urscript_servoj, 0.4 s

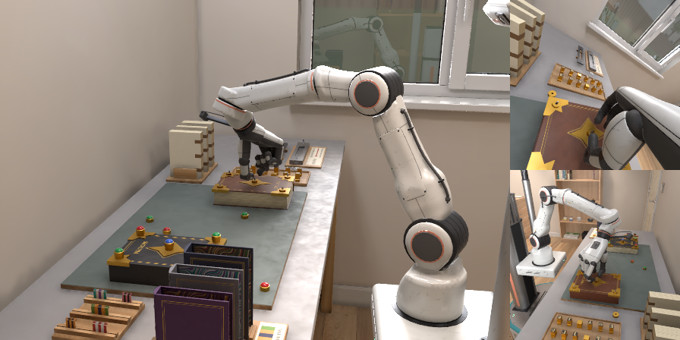R joints 27 22 84 -68 94 74, 524 -394 875, -1 -4 -100, -48 -88 4, 13, tips 24 43 154, 24 91 157, 9 64 101, -14 57 91, -31 56 80. Torso joints 301. Base. Camera 297 1259 1423, 13 -95 -30, -99 -14 1
servoj([0.4669, 0.3772, 1.4677, -1.1906, 1.6418, 1.2833])
rq_move(231)
set_thumb([0.024, 0.043, 0.154])
set_index([0.024, 0.091, 0.157])
set_middle([0.009, 0.064, 0.101])
set_ring([-0.014, 0.057, 0.091])
set_little([-0.031, 0.056, 0.080])
set_torso([0.301])
set_base([0.000, 0.000, 0.0000])

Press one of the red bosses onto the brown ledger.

servoj([0.3428, 0.1833, 1.6805, -1.1820, 1.6101, 1.2965])
rq_move(220)
set_thumb([0.024, 0.039, 0.154])
set_index([0.024, 0.094, 0.156])
set_middle([0.009, 0.062, 0.105])
set_ring([-0.014, 0.057, 0.093])
set_little([-0.030, 0.056, 0.084])
